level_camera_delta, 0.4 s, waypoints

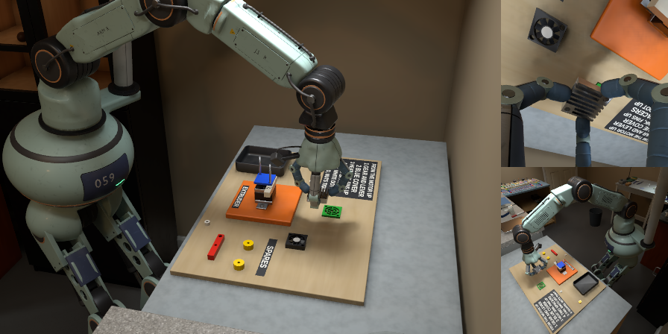R 125 629 971, 2 100 8, 26 -8 96, 40, tips 0 -25 133, 27 13 134, -27 13 134. Base. Camera 717, -1 49 87, 100 3 0

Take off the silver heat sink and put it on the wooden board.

R517560487501500499485t500502499i480497490m520497490 B500500500
